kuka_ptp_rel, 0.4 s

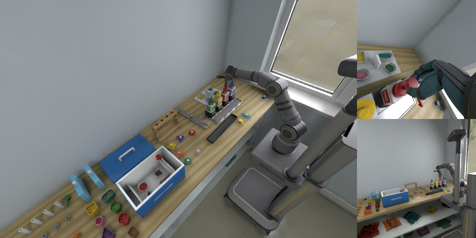R joints 12 36 7 68 -41 59 73, 611 -148 206, 2 0 -100, 46 -89 1, 24, tips 13 20 104, 20 56 105, 5 57 104. Torso joints 582. Base. Camera 30 867 1059, 52 -44 -74, -70 -71 -6

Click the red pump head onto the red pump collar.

PTP_REL {A1 1.43, A2 -2.12, A3 0.62, A4 -0.94, A5 1.42, A6 1.31, A7 -3.85}
GRIP(31.7)
SET_thumb({thumb_x -3.4, thumb_y -34.1, thumb_z 11.3})
SET_index({index_x 1.9, index_y 20.1, index_z 5.3})
SET_middle({middle_x 0.1, middle_y 16.8, middle_z 5.0})
